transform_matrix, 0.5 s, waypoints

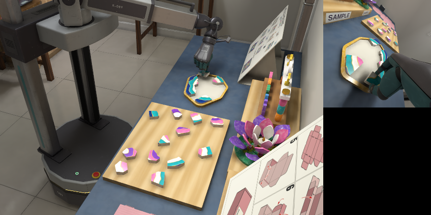R 584 285 841, -2 -1 -100, 12 -99 1, 10, tips 15 24 122, 15 66 123, 7 32 71, -8 28 65, -17 31 57. Base. Camera 1160 -957 1682, -44 65 -62, 83 56 0
matrix: 0.992 0.122 -0.023 0.584 0.122 -0.992 -0.012 0.285 -0.024 0.010 -1.000 0.841; gripper: 0.010; thumb: 0.015 0.024 0.122; index: 0.015 0.066 0.123; middle: 0.007 0.032 0.071; ring: -0.008 0.028 0.065; little: -0.017 0.031 0.057
base: 0.000 0.000 0.000

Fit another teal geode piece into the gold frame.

matrix: 0.992 0.122 -0.041 0.581 0.125 -0.988 0.092 0.284 -0.029 -0.096 -0.995 0.829; gripper: 0.000; thumb: 0.016 0.035 0.120; index: 0.016 0.056 0.121; ring: -0.008 0.028 0.064; little: -0.016 0.031 0.057
